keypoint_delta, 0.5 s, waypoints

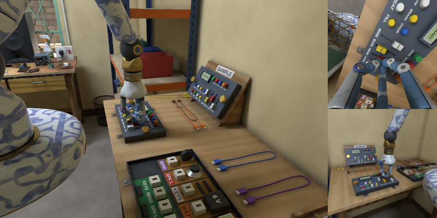R -100 368 687, 0 100 1, 95 -1 33, 0, tips 0 -7 147, 6 4 147, -6 4 147. Base. Camera 426, 1 43 90, 100 -1 0

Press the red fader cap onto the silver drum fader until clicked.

R500514500499499501500499498t500510495i487492492m513493492 B500500500
